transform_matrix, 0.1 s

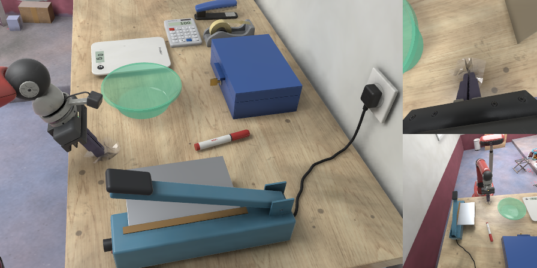R 559 66 796, 42 0 -91, -1 -100 0, 2. Camera 639 -589 1443, 17 70 -69, 98 -21 2
matrix: 0.906 -0.012 0.422 0.559 -0.011 -1.000 -0.004 0.066 0.422 -0.001 -0.906 0.796; gripper: 0.002

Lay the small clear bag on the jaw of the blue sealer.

matrix: 0.908 -0.011 0.418 0.558 -0.011 -1.000 -0.003 0.066 0.418 -0.001 -0.908 0.797; gripper: 0.000
